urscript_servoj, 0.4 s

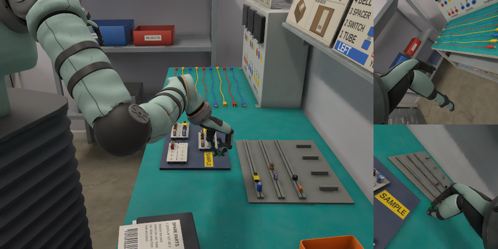R joints -25 45 8 119 37 -97 110, 254 -520 70, 0 0 -100, 36 -93 0, 2, tips 12 28 105, 14 48 106, 5 37 59. L joints 49 13 -22 95 53 -122 78, 554 82 255, 0 0 -100, -100 0 0, 81, tips 13 10 103, 18 -89 104, 3 -89 105. Torso joints 309. Base. Camera -493 -743 511, 84 35 -42, 38 -92 -2
servoj([-0.4413, 0.7806, 0.1343, 2.0792, 0.6521, -1.6892, 1.9212]) # right
rq_move(250) # right
set_thumb([0.012, 0.028, 0.105]) # right
set_index([0.014, 0.048, 0.106]) # right
set_middle([0.005, 0.037, 0.059]) # right
servoj([0.8521, 0.2195, -0.3763, 1.6658, 0.9201, -2.1367, 1.3539]) # left
rq_move(0) # left
set_thumb([0.013, 0.010, 0.103]) # left
set_index([0.018, -0.089, 0.104]) # left
set_middle([0.003, -0.089, 0.105]) # left
set_torso([0.309])
set_base([0.000, 0.000, 0.0000])

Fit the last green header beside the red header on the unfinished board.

servoj([-0.2858, 0.5557, -0.0582, 2.2085, 0.5710, -2.0582, 2.0925]) # right
rq_move(254) # right
set_thumb([0.013, 0.032, 0.104]) # right
set_index([0.014, 0.044, 0.105]) # right
set_middle([0.005, 0.037, 0.058]) # right
servoj([0.8531, 0.2185, -0.3753, 1.6676, 0.9217, -2.1401, 1.3556]) # left
set_base([0.000, 0.000, -0.0003])
